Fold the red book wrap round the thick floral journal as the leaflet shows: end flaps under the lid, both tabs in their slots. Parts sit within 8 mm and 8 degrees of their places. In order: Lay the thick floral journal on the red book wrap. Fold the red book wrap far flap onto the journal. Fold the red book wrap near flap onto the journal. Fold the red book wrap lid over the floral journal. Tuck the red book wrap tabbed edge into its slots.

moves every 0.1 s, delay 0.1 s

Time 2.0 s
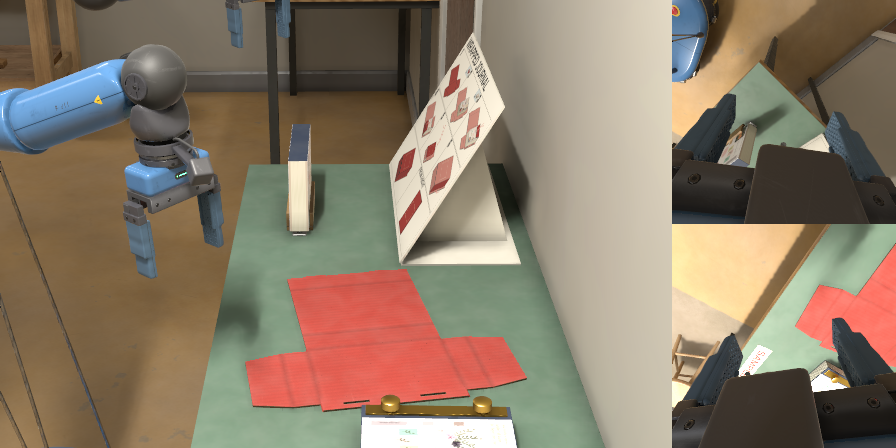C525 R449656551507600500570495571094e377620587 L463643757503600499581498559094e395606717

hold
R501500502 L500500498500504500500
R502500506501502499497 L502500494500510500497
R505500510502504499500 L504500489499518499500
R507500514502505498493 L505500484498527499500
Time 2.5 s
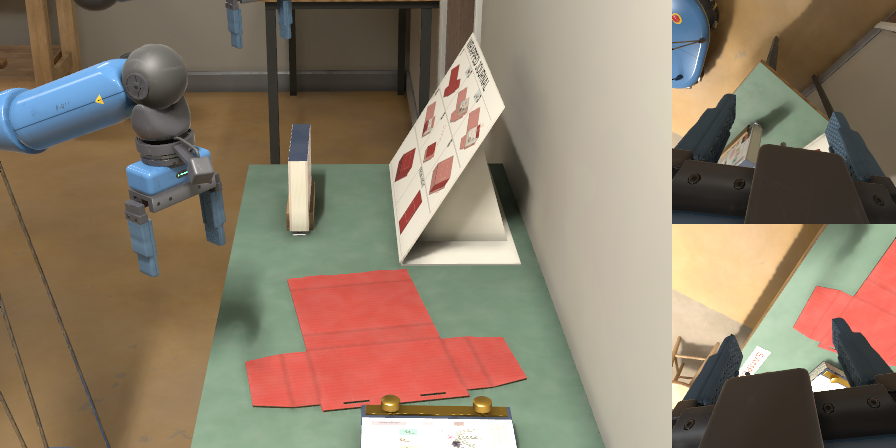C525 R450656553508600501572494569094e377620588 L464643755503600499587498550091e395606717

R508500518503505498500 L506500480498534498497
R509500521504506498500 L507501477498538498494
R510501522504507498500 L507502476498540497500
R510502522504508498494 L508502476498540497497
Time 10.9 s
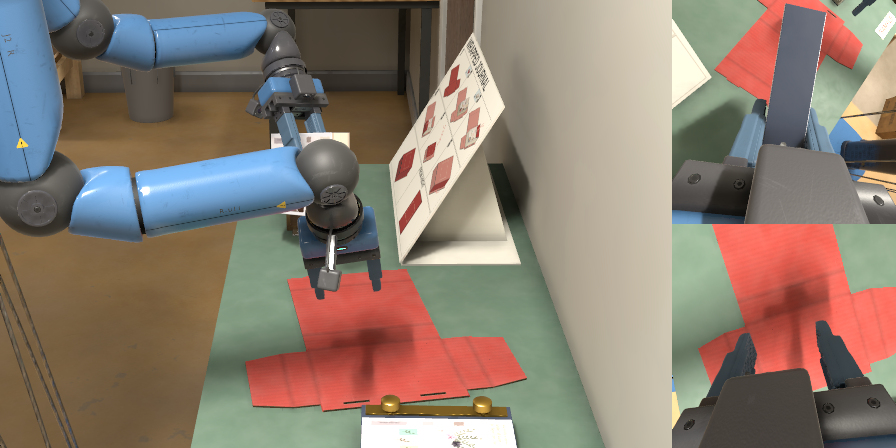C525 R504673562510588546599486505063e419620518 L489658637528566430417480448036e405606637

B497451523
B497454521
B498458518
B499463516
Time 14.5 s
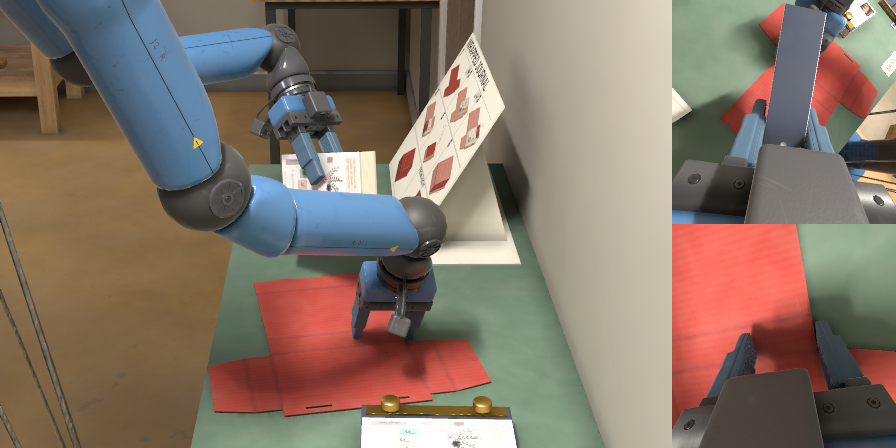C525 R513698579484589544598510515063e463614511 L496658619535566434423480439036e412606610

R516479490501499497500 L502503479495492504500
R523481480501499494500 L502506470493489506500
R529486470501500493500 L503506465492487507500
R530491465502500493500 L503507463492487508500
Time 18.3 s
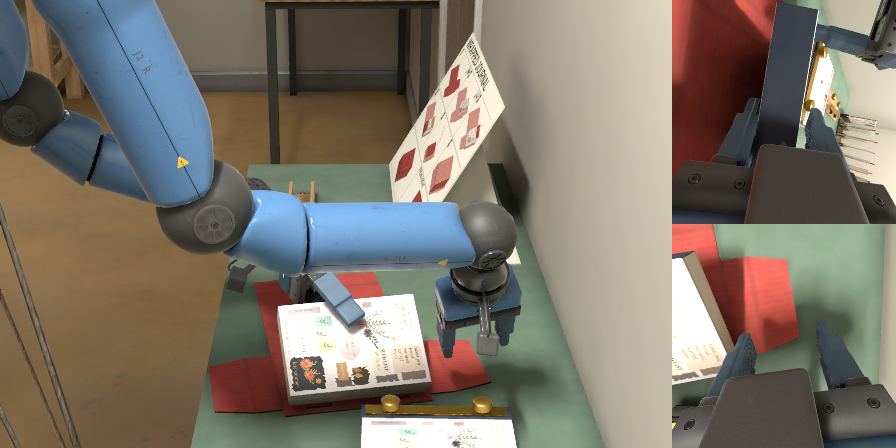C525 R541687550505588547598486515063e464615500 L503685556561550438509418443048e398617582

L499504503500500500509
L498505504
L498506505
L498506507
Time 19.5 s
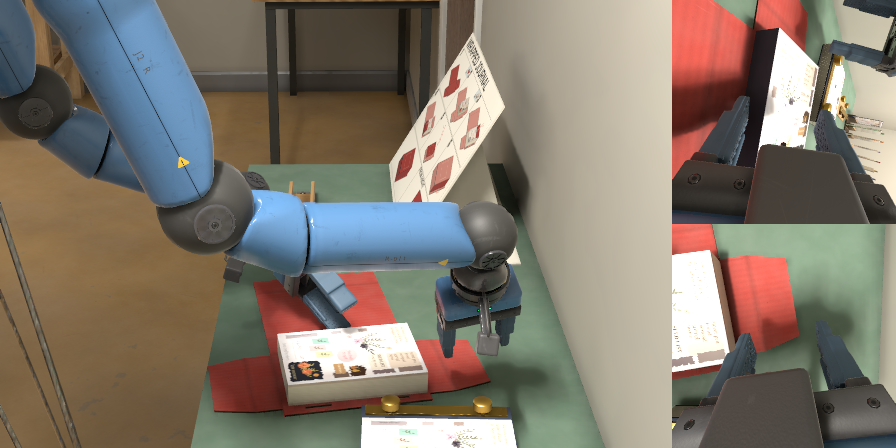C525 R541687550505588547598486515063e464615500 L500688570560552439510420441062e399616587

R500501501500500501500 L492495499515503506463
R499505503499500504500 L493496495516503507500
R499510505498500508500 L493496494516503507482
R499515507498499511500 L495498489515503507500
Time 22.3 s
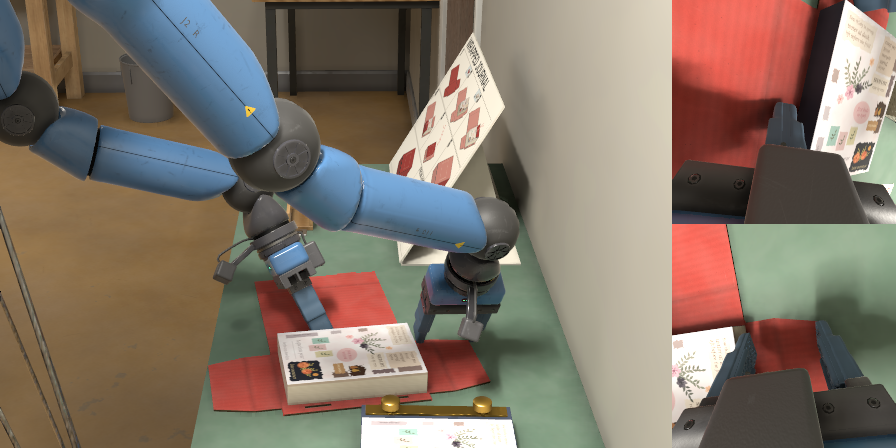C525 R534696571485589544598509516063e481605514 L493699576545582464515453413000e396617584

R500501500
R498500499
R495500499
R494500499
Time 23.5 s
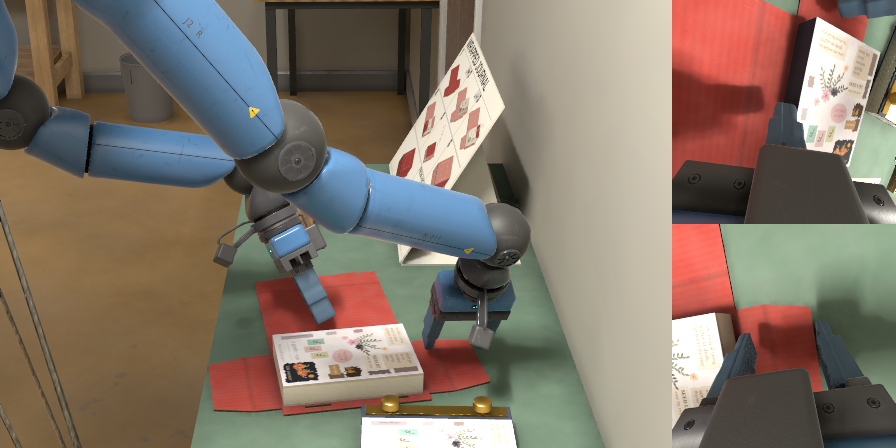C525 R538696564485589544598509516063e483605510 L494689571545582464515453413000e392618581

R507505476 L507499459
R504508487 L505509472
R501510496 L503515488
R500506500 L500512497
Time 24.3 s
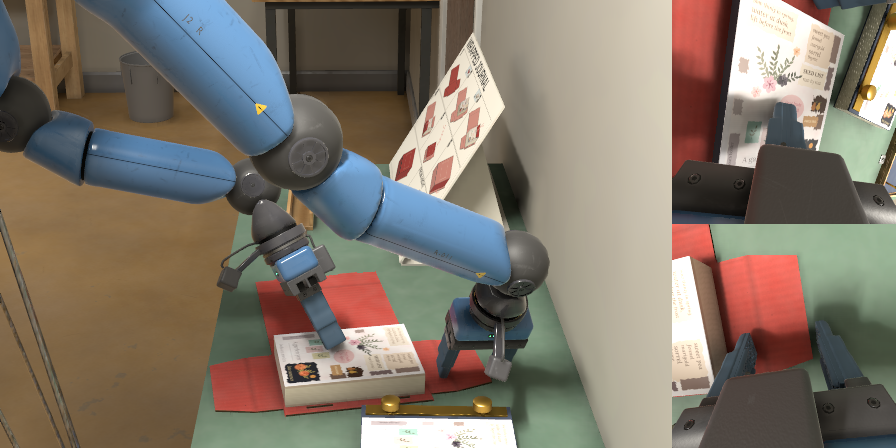C525 R541699555485589544598508516063e487602509 L497691557546581464515453413000e395618579

hold
hold
hold
R497503500
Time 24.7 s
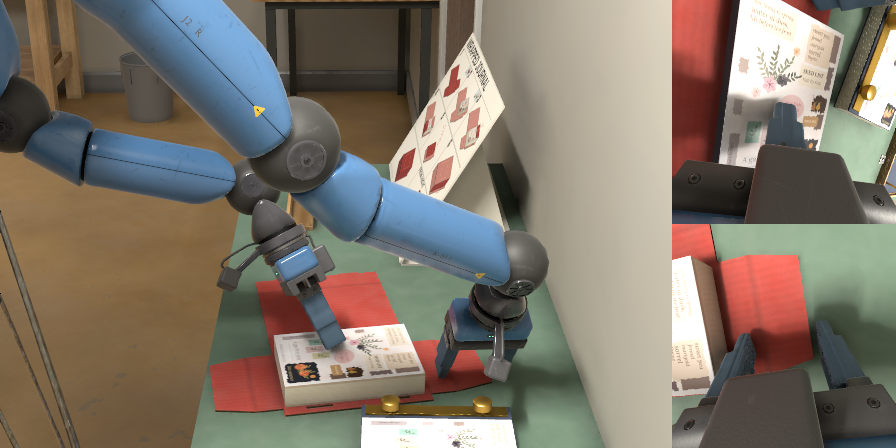C525 R540699555485589544598508517064e487602508 L497691557546581464514453413000e395618579

R494502499
R492502499
R491502499
R493501499
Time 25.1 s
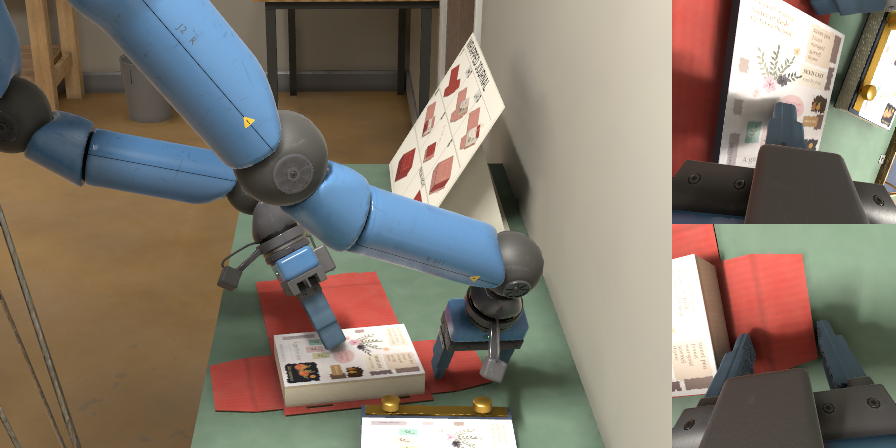C525 R539699555486589544598507516066e483605507 L497691557545581464515453413000e395618579

R495501499499500502500
R495499499499500502497
R495497499
R495495499499500504500
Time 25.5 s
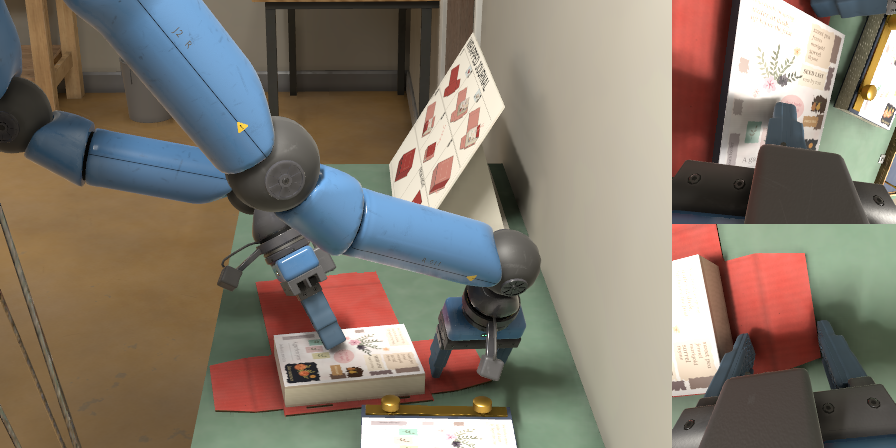C525 R539698555487589544598507516065e480607506 L497691557545581463515453413000e395618579

R494493499499500506500
R493489499499500505500
R492486499499500505500
R489482499499500508500
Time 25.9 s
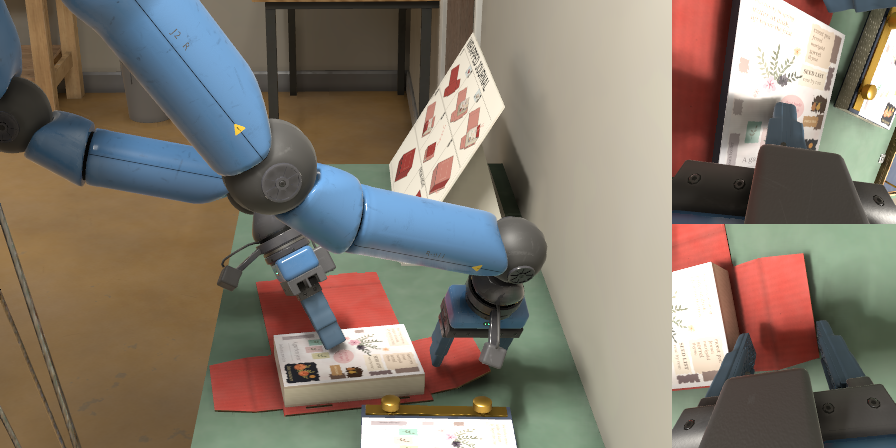C525 R538694554483588543598511516065e480607506 L497691556545581463515453413000e395618579

R487479498498500510500
R483479498498499513500
R479480497498499514500
R475481496498500512500
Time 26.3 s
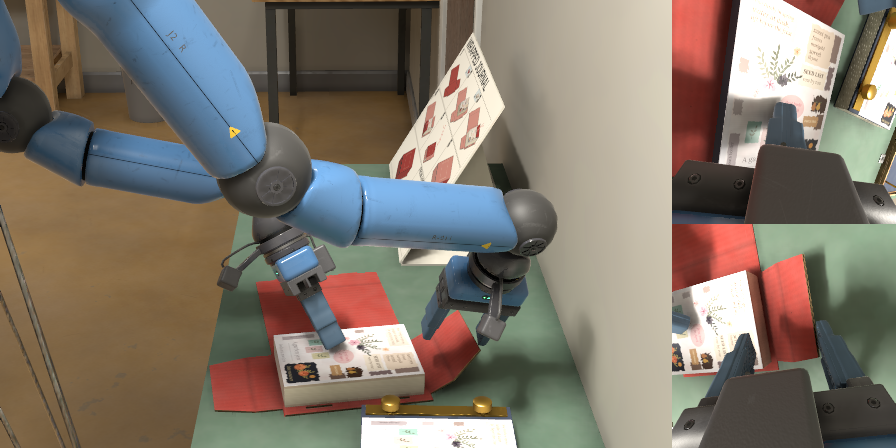C525 R533683553470586541595526515065e479608505 L497691556545581464515453413000e395618579

R471485496498500508500
R468492495499500503500
R465499495501500499500
R465506495503500496500
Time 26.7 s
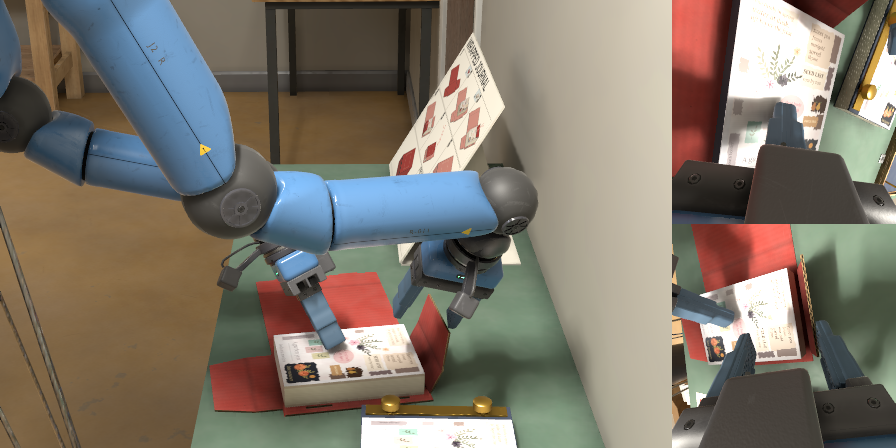C525 R523677552468585541595529515064e470613503 L497691556545581463515453413000e395618579

R466513495504500495500
R470519495505500496500
R476524496505500497500 L499506500
R483525498504501498500 L501498501500501502500
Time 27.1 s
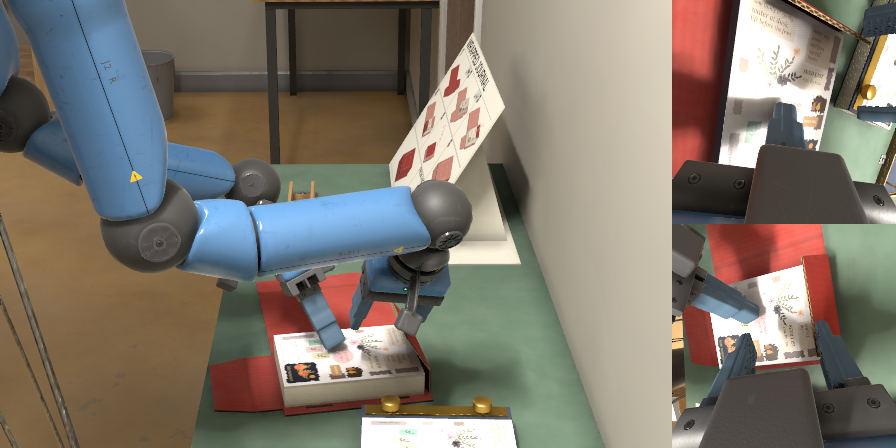C525 R510680550477585547597517516063e451619497 L497691556546581464514453413000e395618579

R488520499503501498500 L507488502
R491515499502500497500 L527483505
R494511499501500496500 L542487508
R496508500 L546495508
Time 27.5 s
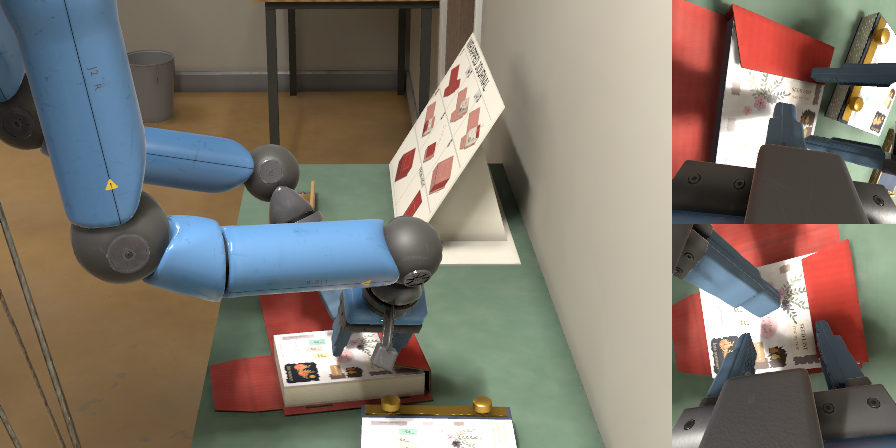C525 R505688549482584551598511516063e442620494 L508685558544582463514453413000e405615579

R499506500 L542503508
L527510506
R500501500499500500500 L510515503
R496491498500500497500 L499515500
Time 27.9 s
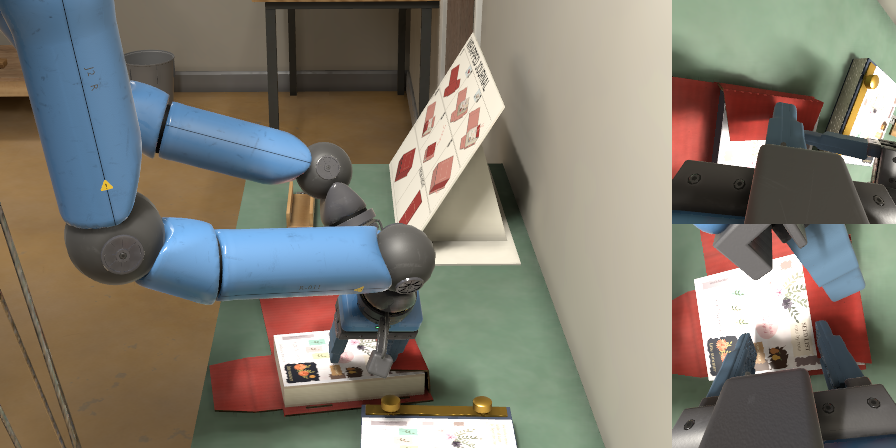C525 R505689549483584551598510516063e442620493 L520689560544582463514453413000e422606580

R489481496500500494500 L496510499
R474486494499500494500 L494508499
R461496492498500495500
R455501492498500496500
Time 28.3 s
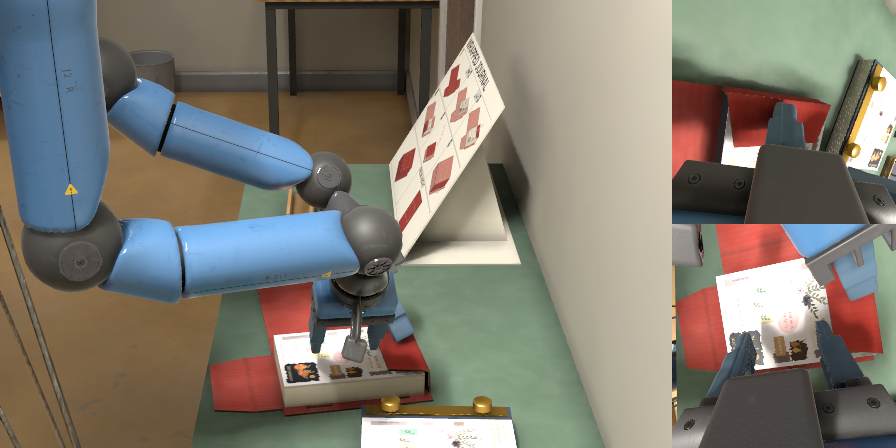C525 R497684547490586550599503516063e432620490 L520690560545581463514453413000e423606580

R454502492498500497500
R454502492498500497500
R455504493498500496500
R460512493499500496500
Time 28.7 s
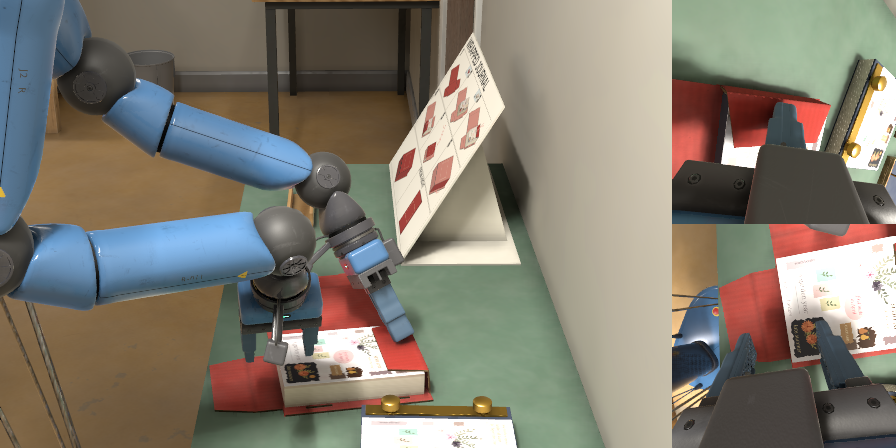C525 R474685543496588546599496516063e410615476 L520690560545581463514453413000e422606580

R468521494499500496500
R481527496500500497500
R493528499501500498500
R499522500
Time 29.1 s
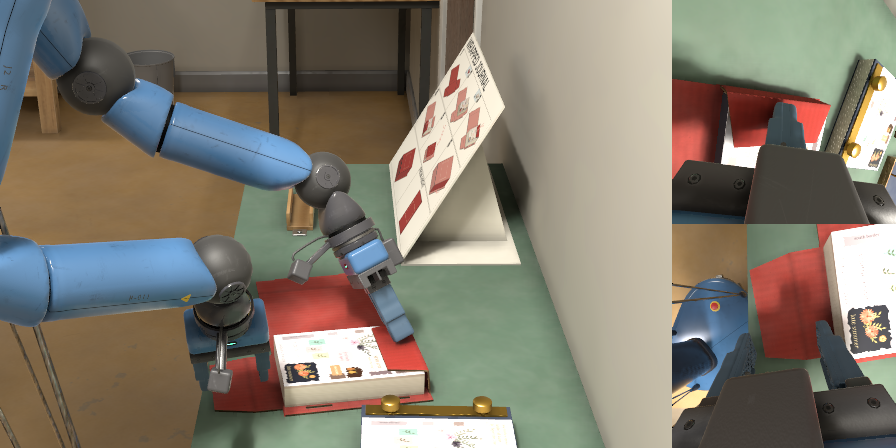C525 R464694541500589546598492516063e406613468 L520690560545581463514453413000e422606580

R501514501
R501507500
R501503500
hold
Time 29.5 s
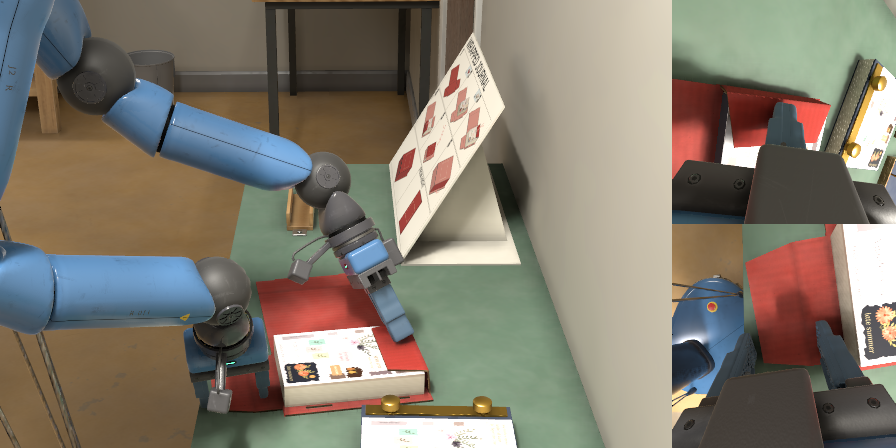C525 R464699542500588547598492516063e408613469 L520690560545581463514453413000e422606580

hold
R504503500
R507503500
R509503501
R510502501
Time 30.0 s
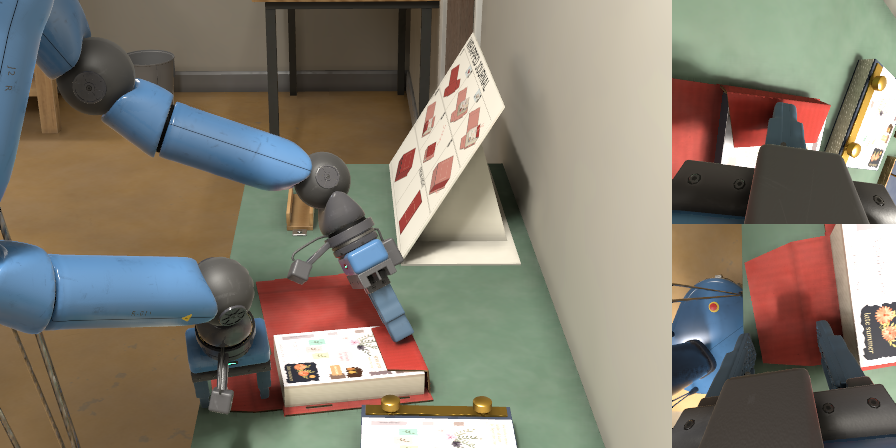C525 R465699541499588547599493515065e408614471 L519690560546581463514453413000e422606580

R510501502
hold
R506499502
R506496502500500497500
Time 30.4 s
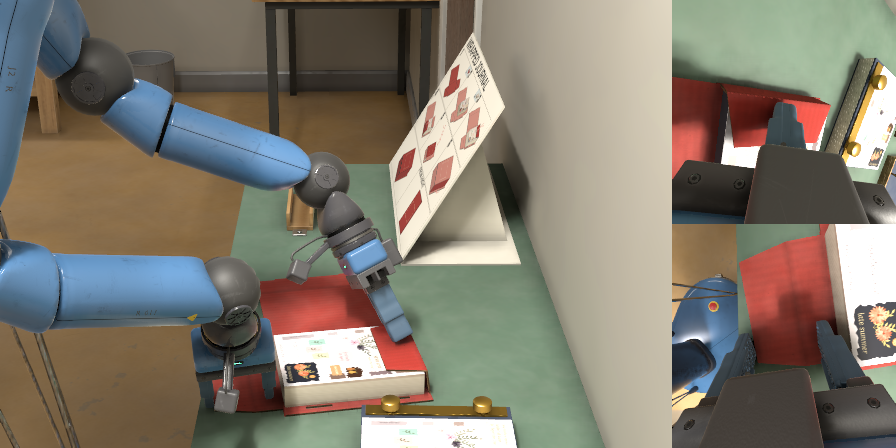C525 R466699541498589546599493516065e408614472 L519690560545581463514453413000e422606580

R506493502500500496500
R506490502501500495500
R507486502501500495500
R508483503501501495500
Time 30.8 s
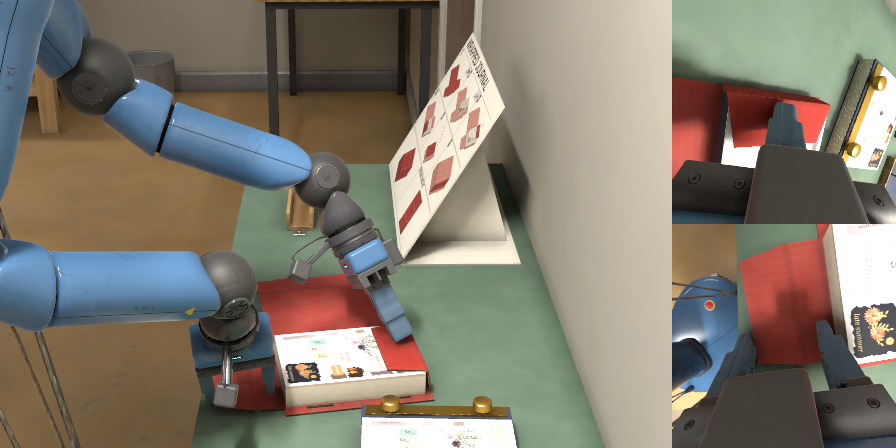C525 R466696541502589546598490516065e407613469 L520690560545581463514453413000e422606580

R511479503502501493500
R514477504502500490500
R517476505503500488500
R521476505503500486500 L496507499500501502500
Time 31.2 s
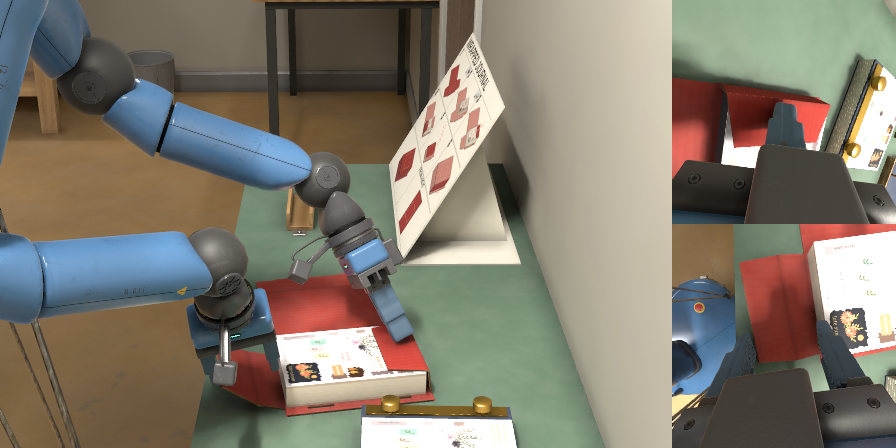C525 R468689542509588547597482516065e405612467 L520690561546581464514453413000e422606580

R525478506502500488500
R528483506502501492500
R532490507501501498500
R534497507500500503530
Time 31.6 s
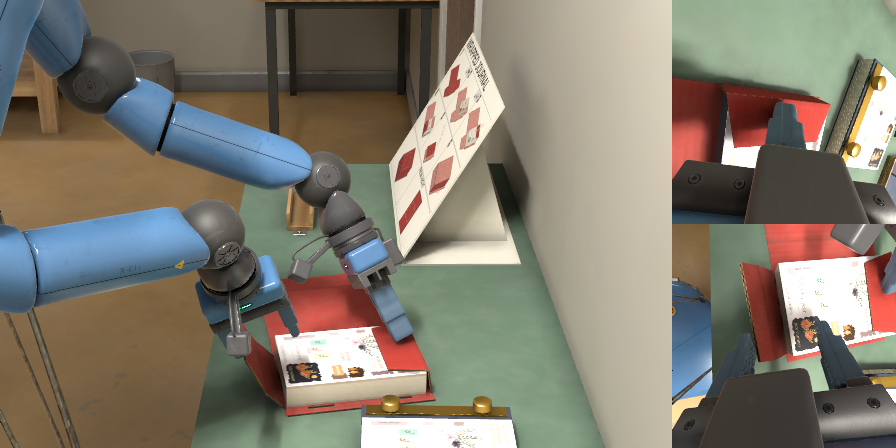C525 R478678543521585549594468515064e404612469 L520690561545581463514453413000e423606580

R535505507499500506500
R533513507499500507500
R528518506500500507500
R524517505501500507500
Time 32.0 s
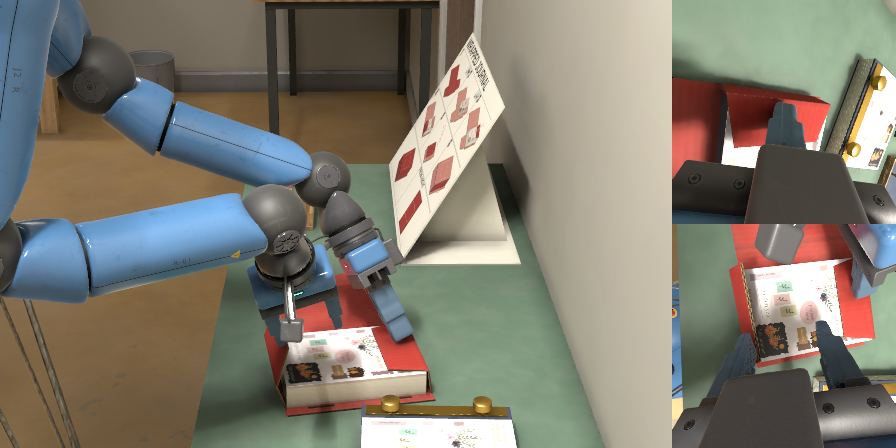C525 R491679545512587548596478516069e416618482 L520690561545581463514453413000e423606580

R520515504505500507500
R517513502509499507500
R515511501511499507500
R512510500511499507500
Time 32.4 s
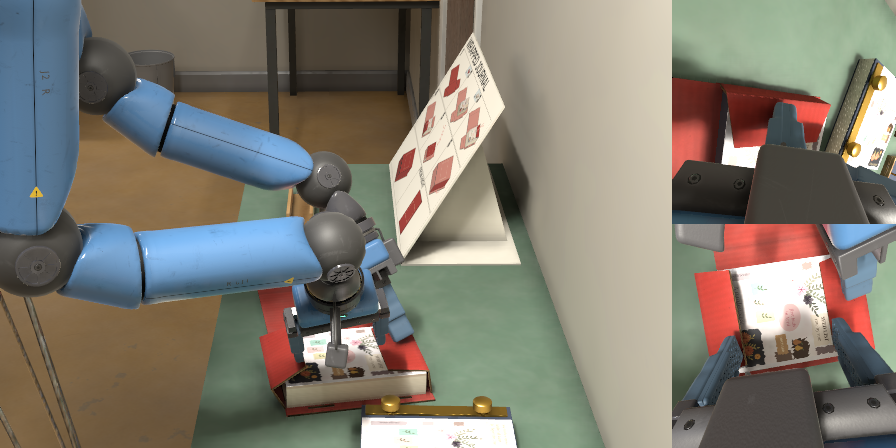C525 R499685547501582557598489515094e427620488 L520690561545581463514453413000e423606580

R509509499512499507500
R506507498512499507500 L496507499
R503506497511499507500
R502507497510499506494
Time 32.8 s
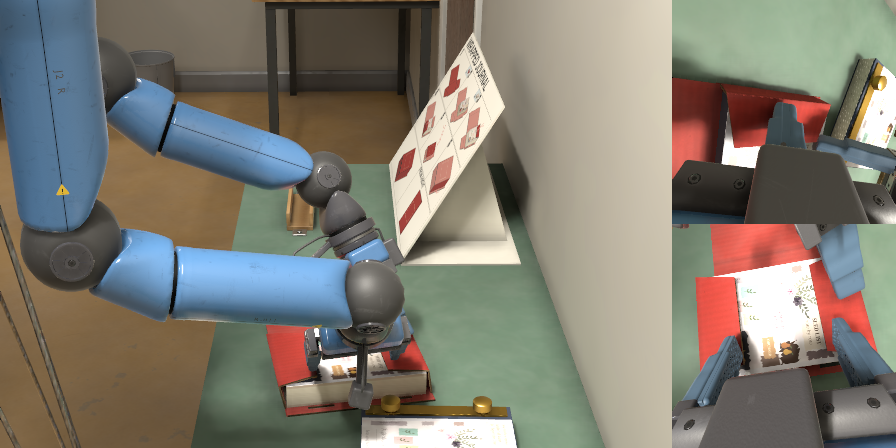C525 R502689546492571569599496515094e433620491 L520690561545581463514453413000e423606580

R501506499
R499507500
R498507500499500500500
hold
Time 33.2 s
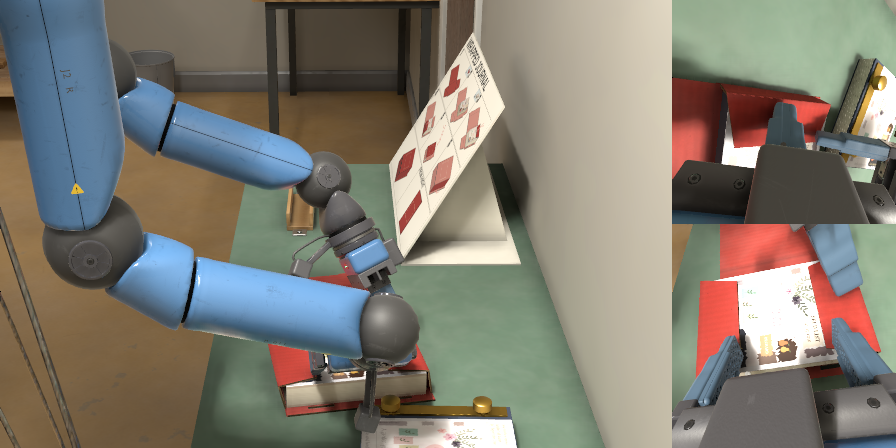C525 R503690546488563576599499516089e437620491 L520690561545581463514453413000e423606580

hold
hold
hold
L493494501501500502500
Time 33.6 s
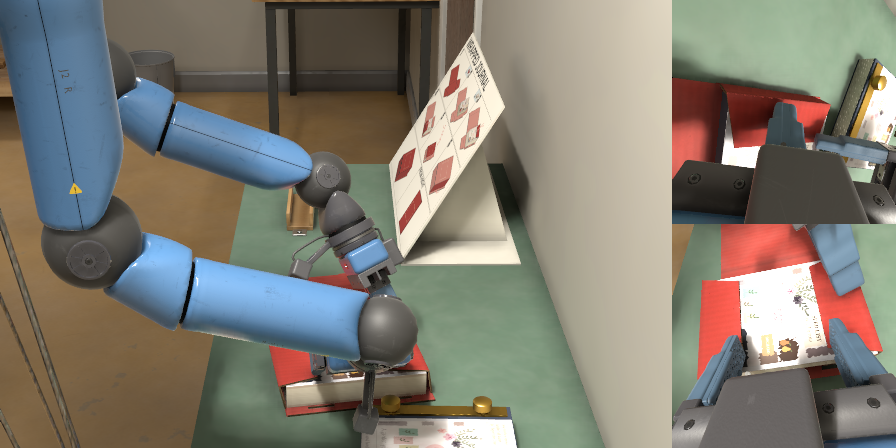C525 R503690545488563577599499516088e437620491 L520690561545581463514453413000e423606580

L487482502502499502500
L473484499503499502500
L457495494505500502500
L450501492507500503500
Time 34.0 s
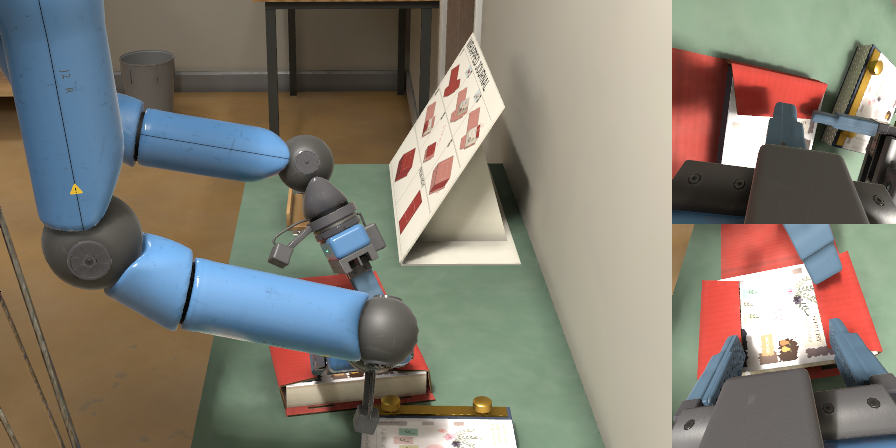C525 R503690545488563577599499516088e437620491 L510685560543584467516457411000e411612580

L450502491507500503500
L450502491507500503500
L450503491507501503500
L452506490506501502500
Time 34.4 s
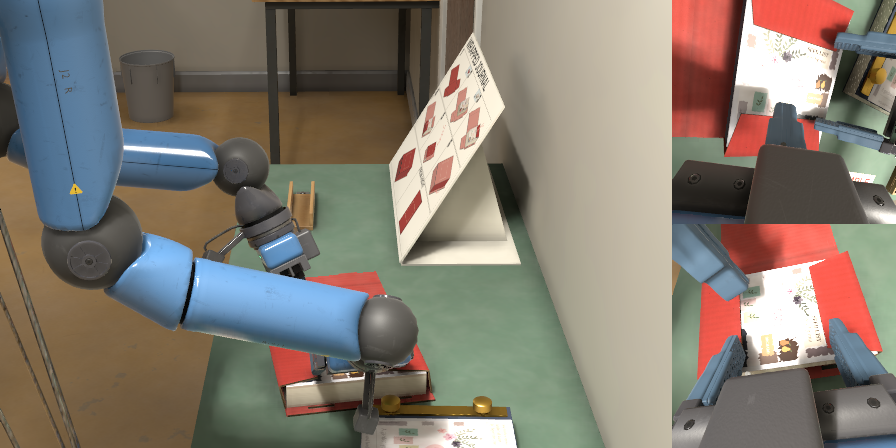C525 R503690545488563577599499516088e437620491 L485685556540589477517469407000e384620578

L456512490504500502500
L469521493502500501500
L485527496
L499519498
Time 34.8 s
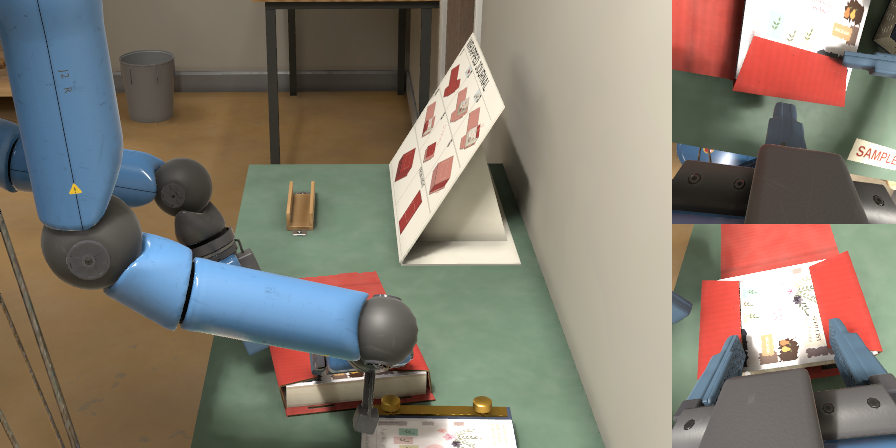C525 R503690545488563577599499516088e437620491 L471692553539590481517473405000e373620579

L508506500
R501506501 L510500502
R502506501 L508500502
L506500501
